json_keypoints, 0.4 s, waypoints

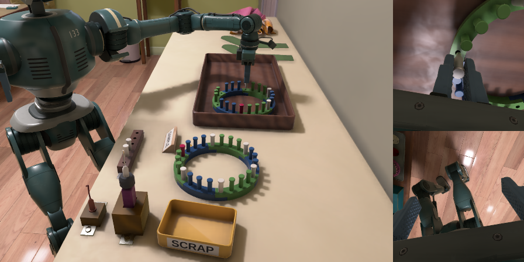R 294 -252 227, 0 0 -100, -28 -96 0, 110. L 364 608 73, 1 0 -100, 63 -78 1, 14. Base. Camera 1136 -317 554, -65 56 -52, 65 76 0
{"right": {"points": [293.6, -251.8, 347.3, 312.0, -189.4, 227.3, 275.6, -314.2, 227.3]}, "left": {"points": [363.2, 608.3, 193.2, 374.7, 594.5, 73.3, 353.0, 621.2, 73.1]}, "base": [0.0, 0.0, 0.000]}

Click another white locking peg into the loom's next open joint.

{"right": {"points": [293.4, -251.3, 346.4, 311.8, -189.0, 226.4, 275.4, -313.8, 226.4]}, "left": {"points": [364.0, 607.6, 185.2, 370.3, 600.0, 65.1, 357.5, 615.7, 65.2]}, "base": [0.5, -0.4, 0.000]}
